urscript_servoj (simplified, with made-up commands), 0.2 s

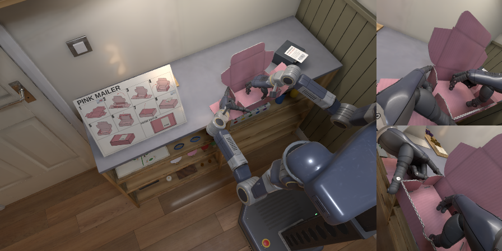R joints 6 32 -37 83 19 -71 0, 543 -7 857, 1 0 -100, 84 54 1, 60, tips 13 8 124, 24 83 125, 6 84 125, -10 41 64, -22 39 58. L joints 48 20 -48 78 77 -56 5, 536 92 872, -3 -91 -42, -100 0 6, 96, tips 24 24 118, 22 -137 104, 5 -40 64, -9 -37 58, -20 -38 53. Torso joints 591. Base. Camera -21 584 1961, 44 -17 -88, -43 -90 -4
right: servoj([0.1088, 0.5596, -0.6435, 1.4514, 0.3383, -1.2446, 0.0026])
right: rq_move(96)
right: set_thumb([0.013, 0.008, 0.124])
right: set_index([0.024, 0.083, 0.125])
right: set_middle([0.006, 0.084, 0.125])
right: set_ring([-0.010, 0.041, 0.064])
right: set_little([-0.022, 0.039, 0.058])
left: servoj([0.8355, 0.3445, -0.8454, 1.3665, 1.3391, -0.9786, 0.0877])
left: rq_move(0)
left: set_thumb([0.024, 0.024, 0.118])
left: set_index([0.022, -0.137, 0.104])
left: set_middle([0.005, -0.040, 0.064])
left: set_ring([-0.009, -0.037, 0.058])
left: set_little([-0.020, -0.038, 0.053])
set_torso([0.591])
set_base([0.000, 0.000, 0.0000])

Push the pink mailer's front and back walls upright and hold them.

right: servoj([0.1111, 0.5444, -0.6484, 1.4344, 0.3355, -1.2276, -0.0054])
right: set_thumb([0.015, 0.010, 0.125])
right: set_index([0.024, 0.085, 0.126])
right: set_ring([-0.010, 0.041, 0.065])
right: set_little([-0.021, 0.039, 0.058])
left: servoj([0.8373, 0.3258, -0.8538, 1.3871, 1.3144, -0.9771, 0.1070])
left: rq_move(36)
left: set_thumb([0.026, 0.018, 0.121])
left: set_index([0.022, -0.133, 0.108])
left: set_ring([-0.010, -0.037, 0.058])
left: set_little([-0.020, -0.037, 0.054])
set_torso([0.590])
